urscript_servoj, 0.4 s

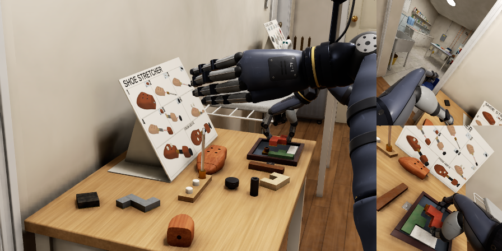R joints -37 31 66 114 58 -77 -10, 247 -612 60, 0 0 -100, 92 -39 0, 43, tips 15 17 124, 24 75 125, 7 76 125, -10 42 56, -22 42 51. L joints 56 23 -42 136 20 -89 117, 497 -3 371, 42 -83 -36, -90 -43 -7, 96, tips 15 12 123, 21 -106 124, 4 -106 125, -13 -107 122, -28 -104 102. Torso joints 683. Base. Camera 600 750 518, -5 -95 -30, -100 5 2
servoj([-0.6456, 0.5486, 1.1574, 1.9853, 1.0152, -1.3466, -0.1684]) # right
rq_move(141) # right
set_thumb([0.015, 0.017, 0.124]) # right
set_index([0.024, 0.075, 0.125]) # right
set_middle([0.007, 0.076, 0.125]) # right
set_ring([-0.010, 0.042, 0.056]) # right
set_little([-0.022, 0.042, 0.051]) # right
servoj([0.9856, 0.4075, -0.7332, 2.3769, 0.3529, -1.5556, 2.0489]) # left
rq_move(0) # left
set_thumb([0.015, 0.012, 0.123]) # left
set_index([0.021, -0.106, 0.124]) # left
set_middle([0.004, -0.106, 0.125]) # left
set_ring([-0.013, -0.107, 0.122]) # left
set_little([-0.028, -0.104, 0.102]) # left
set_torso([0.683])
set_base([0.000, 0.000, 0.0000])

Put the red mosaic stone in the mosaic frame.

servoj([-0.6432, 0.5413, 1.1461, 1.9809, 1.0067, -1.3336, -0.1749]) # right
rq_move(180) # right
set_thumb([0.017, 0.047, 0.116]) # right
set_index([0.023, 0.059, 0.121]) # right
set_middle([0.006, 0.061, 0.121]) # right
set_little([-0.021, 0.042, 0.051]) # right
set_base([0.000, 0.000, -0.0002])
